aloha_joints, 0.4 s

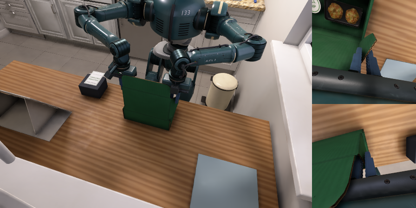R joints 99 30 -96 91 -83 89 61, 490 -120 1002, 0 -1 -100, -1 -100 1, 7. L joints 99 30 -95 91 97 -89 62, 492 118 1003, 1 1 -100, -2 100 1, 12. Torso joints 401. Base. Camera 1066 195 1621, -64 -18 -75, -30 95 3
[1.721, 0.525, -1.667, 1.587, 1.690, -1.550, 1.075, 0.11, 1.730, 0.529, -1.683, 1.590, -1.440, 1.550, 1.065, 0.06, 0.401, 0.000, 0.000, 0.000]

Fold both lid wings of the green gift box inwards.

[1.717, 0.464, -1.662, 1.550, 1.693, -1.550, 1.498, 0.18, 1.733, 0.470, -1.688, 1.556, -1.430, 1.537, 1.493, 0.18, 0.401, 0.000, 0.000, 0.000]
